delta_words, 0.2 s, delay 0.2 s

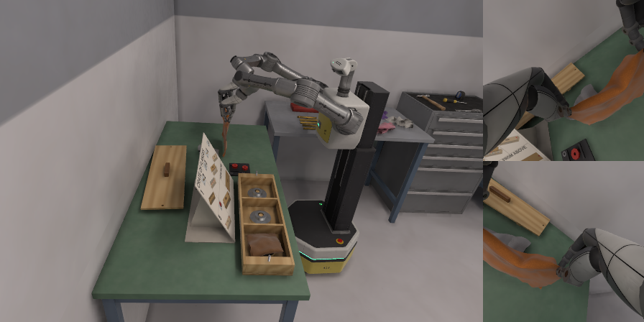R -52 628 1677, 0 100 1, -100 1 -7, 0, tips 18 44 132, 18 58 133, 7 48 68, -11 46 60. L -32 629 1487, 0 100 0, 100 0 3, 0, tips 17 -42 135, 18 -58 136, 7 -48 68, -11 -47 60. Base. Camera 866, 4 51 86, 100 -7 0

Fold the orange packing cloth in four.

R right 0t502522490i504479490m500499500r500500500 L right 0 open 1t504468485i507533484m500500500 B500500500
